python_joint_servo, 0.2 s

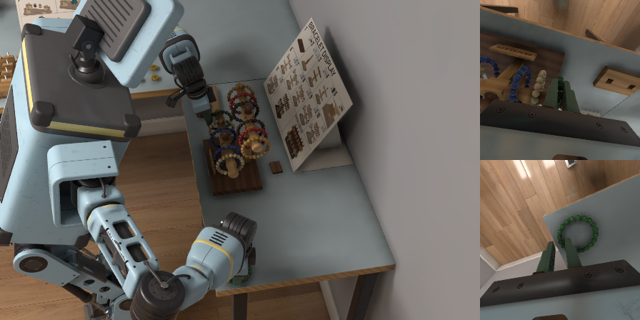R joints 106 81 -101 124 -102 75 -120, 366 -387 35, -1 1 -100, 27 96 0, 20. L joints 102 39 -83 127 -114 92 -100, 433 130 108, 26 -3 -97, 10 100 0, 10. Torso joints 418. Base. Camera 92 -1253 1481, 21 64 -74, 96 -29 1
right.servo_j([1.854, 1.412, -1.760, 2.164, -1.781, 1.302, -2.089])
right.gripper.move(0.020)
left.servo_j([1.777, 0.688, -1.454, 2.211, -1.998, 1.602, -1.750])
left.gripper.move(0.010)
torso.move(0.418)
base.move(0.000, 0.000, 0.000)

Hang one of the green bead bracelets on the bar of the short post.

right.servo_j([1.819, 1.396, -1.775, 2.145, -1.813, 1.262, -2.081])
left.servo_j([1.773, 0.689, -1.457, 2.211, -2.005, 1.600, -1.744])
left.gripper.move(0.000)
